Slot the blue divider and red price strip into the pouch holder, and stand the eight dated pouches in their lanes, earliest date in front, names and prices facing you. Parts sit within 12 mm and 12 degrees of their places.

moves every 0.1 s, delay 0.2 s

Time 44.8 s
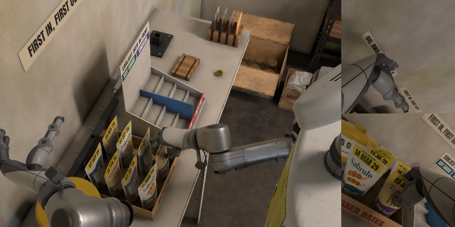C552 R493792435469594511412467533018t516532634i525565636m507568636r489565631e618756430 L432662368490498600597476509104t509510633i525388635m507387635r489387631e470722261

Rt501506499i499492499m500494499r500495500
Rt501503499m500494499r500494500
Ri499492499m500494499r500494500
Ri499493498r500494499
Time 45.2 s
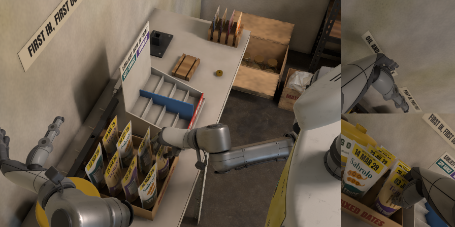C552 R493792435469595511412467533010t516534635i526559636m507562636r489560632e618756430 L432662368490498600597476509104t509510633i525388635m507387635r489387631e470722261

Rm500494499r500494499
Rm500494500
Ri500496499
Rt501506499i499499500m500499500
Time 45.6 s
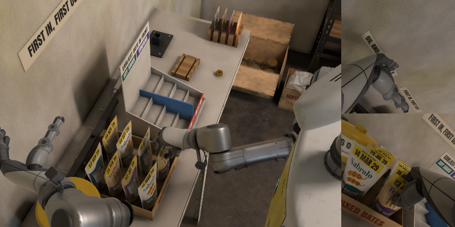C552 R493791435469595511412467533008t515532635i525555636m507556635r488553632e618756431 L432662368490498600597476509104t509510633i525388635m507387635r489387631e470722261

Rt501511498i499496499m499498498
Rt502513497i498495498
Rt501512497
Rt501510498m500497499
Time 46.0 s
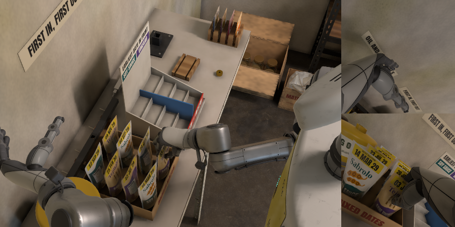C552 R493791435469595511412467533005t516533635i525555636m506555636r488552632e618756431 L432662368490498600597476509104t509510633i525388635m507387635r489387631e470722261

Rt501509498
Rt501509498
Rt501509498
Rt501509498
Rt501509498
Rt501509498
Ri499495498m500497498e498498507
Re495490526
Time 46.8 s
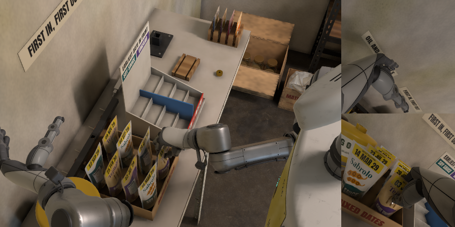C552 R493792435469595511412467533003t516536635i525554636m506555636r488552632e618756431 L432662368490498600597476509104t509510633i525388635m507387635r489387631e470722261

Re491482543
R500500500t501509498e487477550
Rt501509498e483475549
Rt501509498e480473547
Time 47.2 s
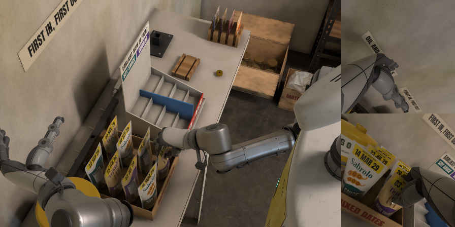C552 R493792435469594512412467533002t516536635i525554635m507555635r488552632e615749446 L432662367490498600597476509104t509510633i525388635m507387635r489387631e470722261

Rm500496499e477472544
Re474470541
R501500499e471470537
Ri499494498e469470533
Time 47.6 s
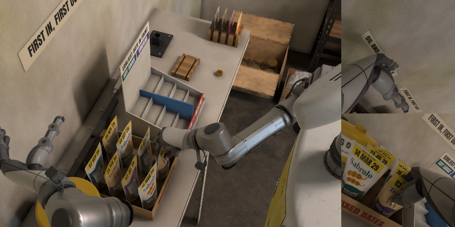C552 R493792435469594512412467534002t516536635i525554635m507555636r488552632e606737465 L432662368490498600597476509104t509510633i525388635m507387635r489387631e470722261

Re467470529
Re466470526
Rt501509497e465471522
Rt501509497e464472518
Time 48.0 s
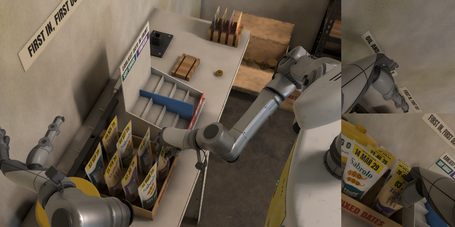C552 R493792435469594512412467534001t516536635i526553635m507554636r488552632e593725477 L432662368490498600597476509104t509510633i525388635m507387635r489387631e470722261

Rt501509497e463473515
R501498499t501509498e466475512
R502490499t501509498e480480509
R503478498t501509498e495484507
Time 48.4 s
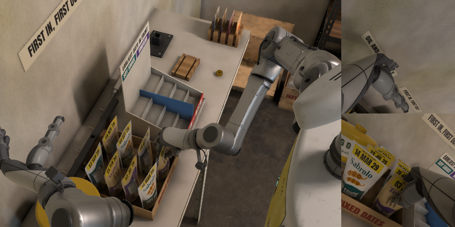C552 R493791435469594512412466534001t516537635i526553635m507554636r488552632e578713484 L432662368490498600597476509104t509510633i525388635m507387635r489387631e470722261

R505463497t501510497e502480509
R506451497t501510497e503474511
R506445497t501510497e503471511
R504445497e502471510
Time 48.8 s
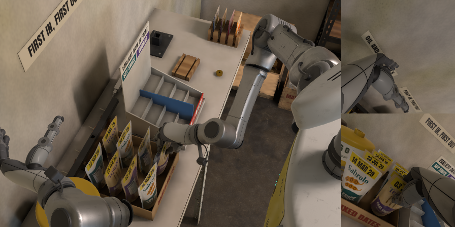C552 R494780435469594511412467534002t516536635i526553635m507554636r488552632e578704488 L432662368490498600597476509104t509510633i525388635m507387635r489387631e470722261

R503450499e501472508
R502456502e502473507
R503463507e507472507
R503468513e502458507
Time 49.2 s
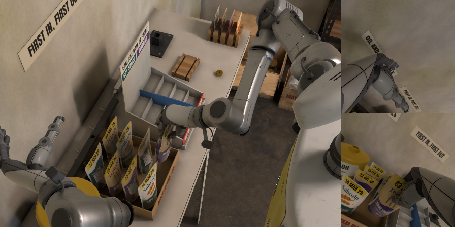C552 R496758435469595511412467534002t516536635i526553635m507554636r488552632e580692492 L432662368490498600597476509104t509510633i525388635m507387635r489387631e470722261

R503473522e506447507
R502478532501500501500e520450505
R501486543
R499493553500499501500
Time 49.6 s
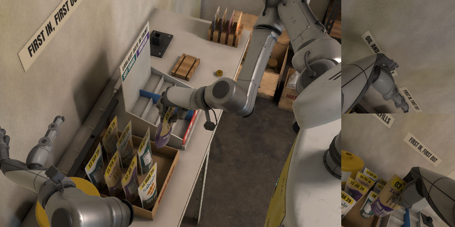C552 R497745442469594512412467533002t516536635i526553635m507554636r488552632e585672495 L432662368490498600597476509104t509510633i525388635m507387635r489387631e470722261

R497499559
R495502563501500501500
R492506564501500502500
R491508563
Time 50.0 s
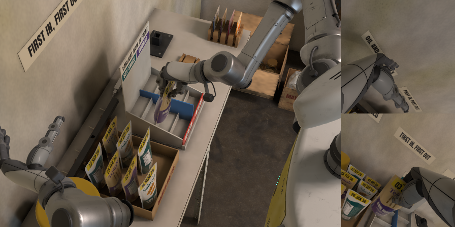C552 R495743466468594512412466532002t516536635i526553635m507554636r488552632e598660494 L432662368491498600597476509104t509510633i525388635m507387635r489387631e470722261

R492510560e501502500
R492511558501500502500e494508501
R493511551
R494510542
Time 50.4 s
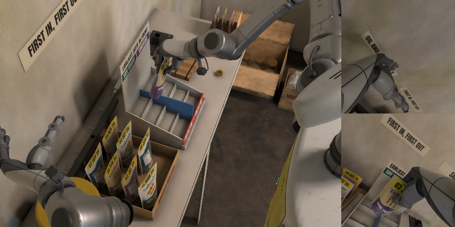C552 R491748494466593512412464532002t516536635i526553635m507554636r488552632e600660493 L432662368490498600597476509104t509510633i525388635m507387635r489387631e470722261

R496510532
R497510522501500501500
R499507513
R501504505e501515499
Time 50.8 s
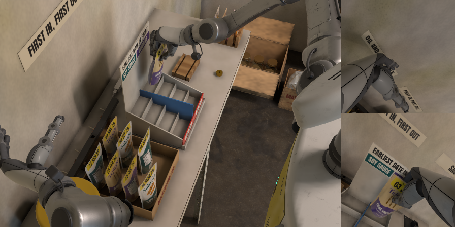C552 R488754512465593512413463532001t516536635i526553635m507554636r488552632e599667494 L432662368491498600597476509104t509510633i525388635m507387635r489387631e470722261

R501501500
hold
hold
hold
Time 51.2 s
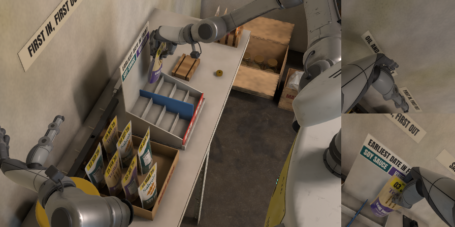C552 R488756514465593513413462531001t516536635i526553635m507554636r488552632e600671494 L432662368491498600597476509104t509510633i525388635m507387635r489387631e470722261

hold
R501498499
hold
hold
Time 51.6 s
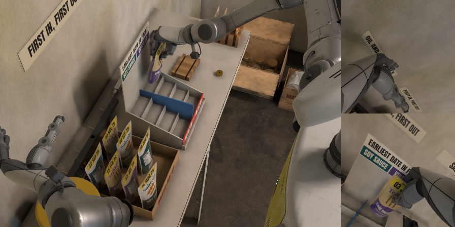C552 R488756514465593513413462531001t516536635i526553635m507554636r488552632e600671494 L432662368490498600597476509104t509510633i525388635m507387635r489387631e470722261

hold
hold
hold
hold
hold
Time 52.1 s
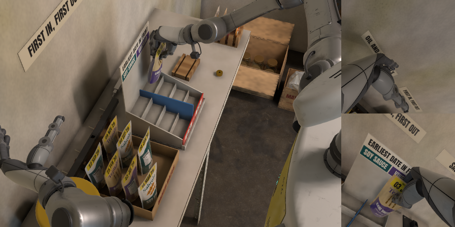C552 R488756514465593513413462531001t516536635i526553635m507554636r488552632e600671494 L432662368490498600597476509104t509510633i525388635m507387635r489387631e470722261

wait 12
R498500499
R496503499
R495505499
R494506499e495516500
R494511500e496520499
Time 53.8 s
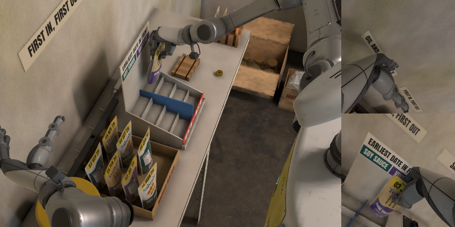C552 R486757515465593513413462531001t516536635i526553635m507554636r488552632e598673494 L432662368490498600597476509104t509510633i525388635m507387635r489387631e470722261

R496516500e493522499
R497515499
R498515498
R499512499
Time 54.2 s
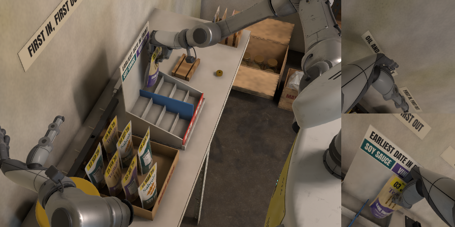C552 R484764515465593513413462531001t516536635i526553635m507554636r488552632e597681493 L432662368490498600597476509104t509510633i525388635m507387635r489387631e470722261

R500510498
R500504499
hold
Rt501509498
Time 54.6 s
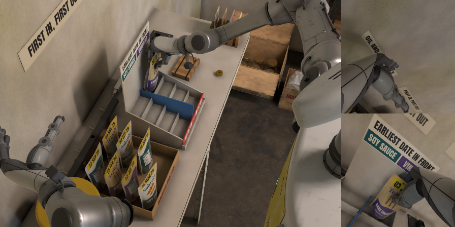C552 R483769515465593513413462531001t516536635i526553635m507554636r488552632e596687493 L432662368491498600597476509104t509510633i525388635m507387635r489387631e470722261

Rt501509498
Rt501509498
hold
hold
R501499498
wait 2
R503498498
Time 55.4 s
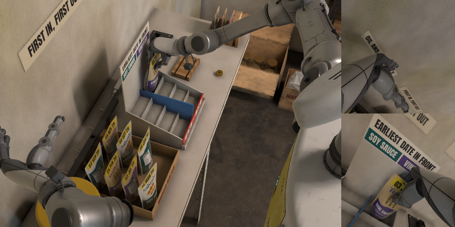C552 R483769515465593513413462531001t516537635i526553635m507554636r488552632e596687493 L432662368491498600597476509104t509510633i525388635m507387635r489387631e470722261

R506498497t501506498i499499499m499500499r500503500
R507497496t500499499i500511502m500509500r500508500
R506497496t499494500i500516501m500515500r500518500
R504497497t499493499i500516499r500514500
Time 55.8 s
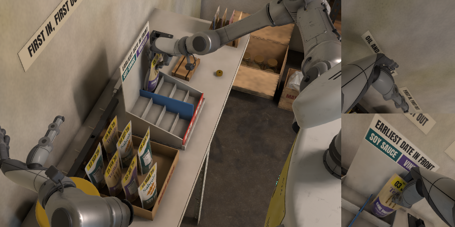C552 R485769515465593513413462531005t516536635i526557636m507557636r488555632e598686493 L432662368491498600597476509104t509510633i525388635m507387635r489387631e470722261

Rt499493500i499511498m500512499r500509499
Rt500497500i499505499m500506499r500506500
Rm500502499
hold
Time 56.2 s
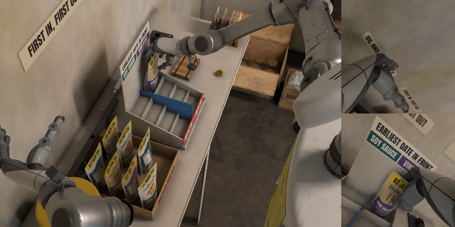C552 R486769514465593513413462531028t515528634i525573635m507572635r488570631e598685493 L432662368491498600597476509104t509510633i525388635m507387635r489387631e470722261

Rm499501501
hold
hold
Re503510498
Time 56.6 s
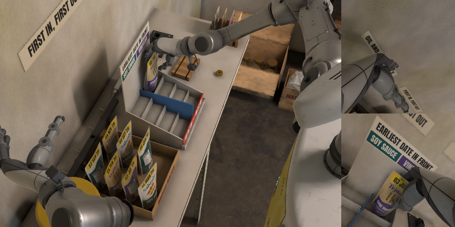C552 R486769514464593513413462531027t515529634i525573635m506572636r488573631e598685493 L432662368490498600597476509104t509510633i525388635m507387635r489387631e470722261

Re509520495
Re509523494
Rm501501500e508521494
Re506520494
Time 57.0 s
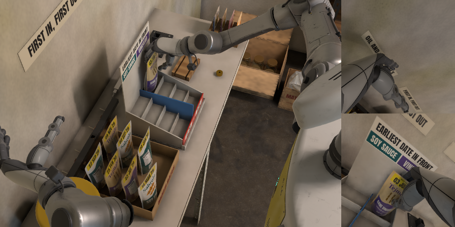C552 R486769514465593513413463531027t515529634i525573635m506572636r488573631e602691491 L432662368491498600597476509104t509510633i525388635m507387635r489387631e470722261

Re506520493
Re505520493
Re506520492
Rm500501499e504521492
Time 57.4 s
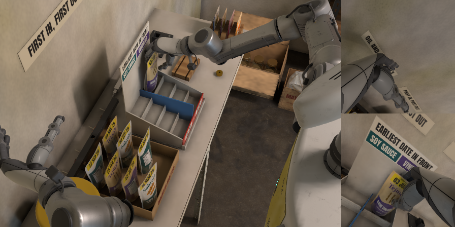C552 R486769514465593512413462532027t515529634i525573635m507572636r488573631e606699488 L432662368491498600597476509104t509510633i525388635m507387635r489387631e470722261

Re504522491
Re503524489
Re502525488
Rm500501501e501528486
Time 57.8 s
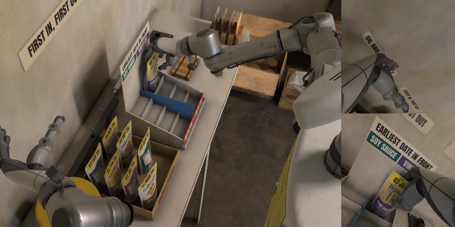C552 R486769514464593512413462532027t515529634i525573635m507572635r488573631e609709484 L432662368491498600597476509104t509510633i525388635m507387635r489387631e470722261

Re499531483
Re497534480
Re494537477
Re493529481
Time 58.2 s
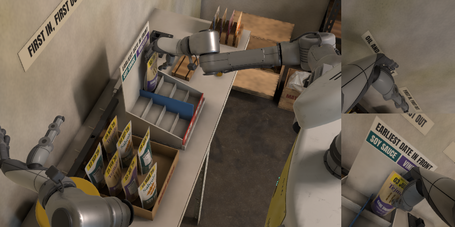C552 R486769514464593512413462532027t515529634i525573635m507572635r488573631e610721477 L432662368491498600597476509104t509510633i525388635m507387635r489387631e470722261

hold
hold
hold
hold
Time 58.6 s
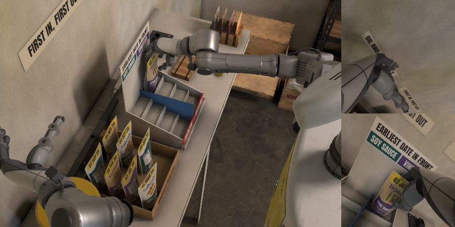C552 R486769514465593513413462531028t515529634i525573635m507572635r488573631e609729472 L432662368490498600597476509104t509510633i525388635m507387635r489387631e470722261

hold
R500497499m499501500
R500488499t499496500i500503500m499505500r500504500
R500477499m499506500
R500466499i500503500m500507500
R499460498t500499500
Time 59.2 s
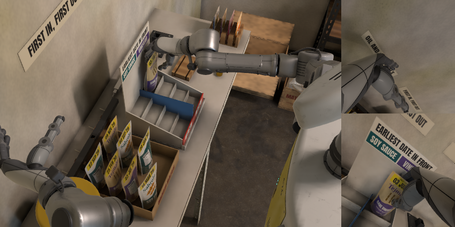C552 R486766514465593513413462532030t515527634i525574635m506573635r488575632e610727473 L432662368491498600597476509104t509510633i525388635m507387635r489387631e470722261

R496465492500500499500m501506500
R493475483500500498500
R488483469499500497500m501506501
R483488455499499496500
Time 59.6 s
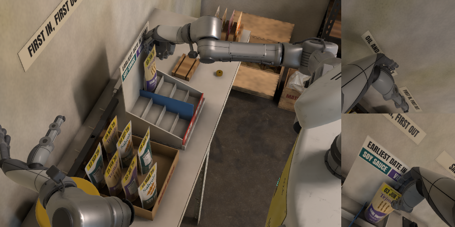C552 R486752512465593513413462532034t514525634i525576635m506575635r488577632e610722476 L433662368491498600597476509104t509510633i525388635m507387635r489387631e470722261

R478490442499499496500m501506501
R475490435498499495500
R474492432498499494500
R474494432498499494500
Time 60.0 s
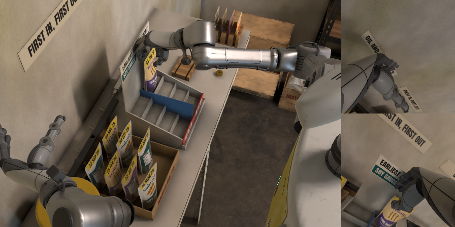C552 R479747492469594512412466533035t514525634i525576635m506576635r488577632e601729473 L433662368490498600597476509104t509510633i525388635m507387635r489387631e470722261

R474498432498499494500
R474501432498498493500
R474506432498498493500m501503500
R478507433498499494500m500497500
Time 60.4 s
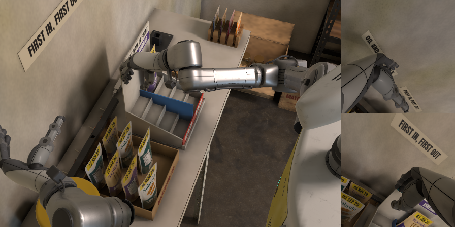C552 R469746464475596510410473534037t514525634i525576635m507580636r488577632e582737467 L432662368490498600597476509104t509510633i525388635m507387635r489387631e470722261

R480508433498499495500m499496500
R481509436498499495500m499496500e454511470
R484514446498500496500e464509472
R487520458498500497500
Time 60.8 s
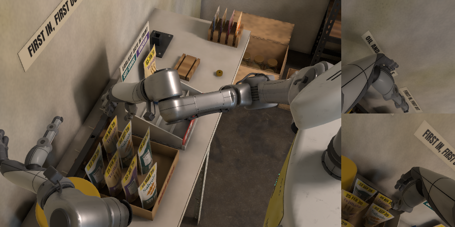C552 R459750435483598507408481533036t514525634i525576635m506578636r488577632e562744454 L432662368490498600597476509104t509510633i525388635m507387635r489387631e470722261

R491531473
R496538486
R500533495
R502523499
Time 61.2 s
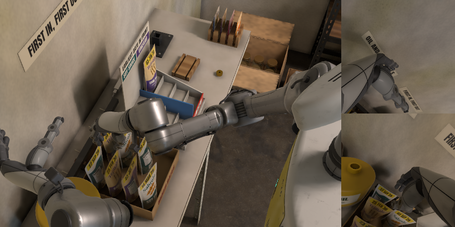C552 R454761419487599506407486534035t514525634i525576635m506576636r488577632e558749445 L432662367490498600597475509104t509510633i525388635m507387635r489387631e470722261

R502511500
hold
hold
hold
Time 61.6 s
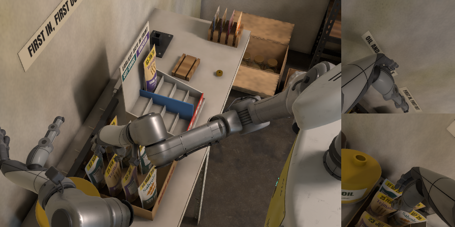C552 R454769418487599505407486534035t514525634i525576635m506576636r488577632e561750443 L432662368490498600597476509104t509510633i525388635m507387635r489387631e470722261

hold
hold
R502499501
R502500501
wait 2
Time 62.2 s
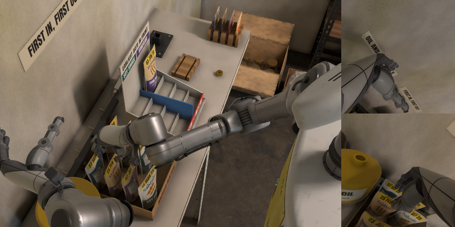C552 R454769419487599505407486534035t514525634i525576635m506576636r488577632e561750443 L432662368490498600597476509104t509510633i525388635m507387635r489387631e470722261

hold
R501506501500499499500t501504500i500497500m500496500r500496500
R501515501499498499500t501506500i500495500m500494500r500495500
R501524500499498500500r500495500e506501501
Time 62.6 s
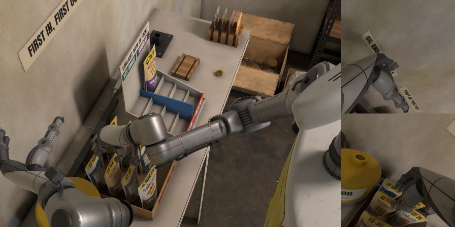C552 R454771419487599505407486533034t514526634i525576635m506575636r488576632e561750443 L432662367490498600597476509104t509510633i525388635m507387635r489387631e470722261

R501529500t501505500i500495500m500494500r500494500
R501530500t501504500i500495500m500494500r500494500
R501530500t501504500i500495500m500494500r500494500
R501525500t501504500i500495500m500494500r500494500
